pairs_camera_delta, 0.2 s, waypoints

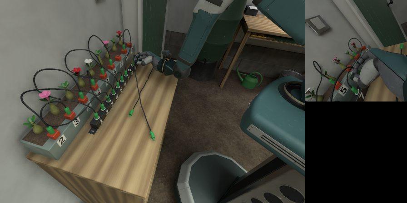R -95 -196 716, -99 12 0, -9 -70 71, 0, tips 18 39 107, 19 50 107, 6 45 63. Base. Camera 1335, 6 -69 -72

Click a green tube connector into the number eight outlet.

position x=-18 y=+6 z=+14 rotation rx=-0.2 ry=-0.2 rz=+0.3 thumb thumb_x=+2 thumb_y=+14 thumb_z=-9 index index_x=+3 index_y=-13 index_z=-9 middle middle_x=+0 middle_y=-1 middle_z=+1 | base forward=+0 left=+0 turn_left=+0.0
